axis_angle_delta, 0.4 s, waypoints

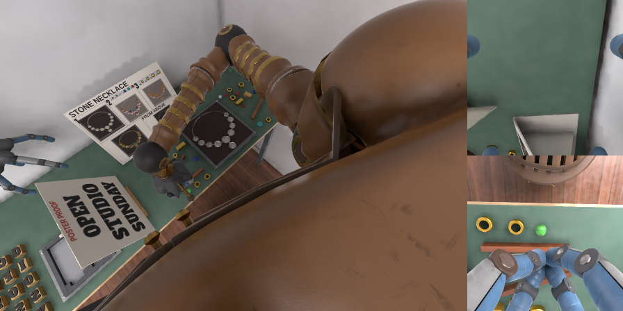R 347 28 119, 0 1 -100, 60 80 1, 2, tips 0 -10 180, 12 0 180, 0 11 181, -12 0 181. L 737 418 167, 2 -20 -98, 68 72 -13, 190, tips 0 105 179, 105 0 179, 0 -105 179, -105 0 179. Base. Camera 84 -34 811, 31 -25 -92, -61 -79 0

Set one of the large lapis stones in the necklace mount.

right position: -0.2 -0.6 -0.6; rotation: 0.91 0.41 0.04 0.5; gripper: 0.0; thumb: 0.0 0.5 -0.3; index: -0.9 0.0 -0.4; middle: 0.0 -0.9 -0.4; ring: 1.0 0.0 -0.4
left position: 0.0 0.0 -0.1; rotation: 0.92 0.39 -0.03 0.1; gripper: 19.0; thumb: 0.0 0.0 0.0; index: 0.0 0.0 0.1; middle: 0.0 0.0 0.1; ring: 0.0 0.0 0.1
base: 0.0 0.0 0.0
